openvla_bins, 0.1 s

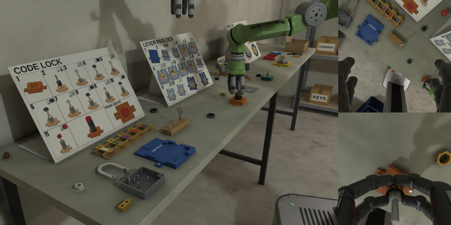R 293 -85 1287, 3 92 38, 2 -38 92, 0, tips 18 -8 130, 18 5 130, -18 17 131, -18 -17 130. L 38 -310 889, 0 93 38, -8 -38 92, 126, tips 18 74 147, 18 -74 147, -18 -74 147, -18 74 147. Base. Camera 455, 0 -92 -38

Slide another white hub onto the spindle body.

128 128 128 128 128 128 6 128 124 129 128 133 129 128 131 129 128 126 128 128 128 128 128 128 128 255 128 128 128 128 128 128 128 128 128 128 128 128 128 128 128
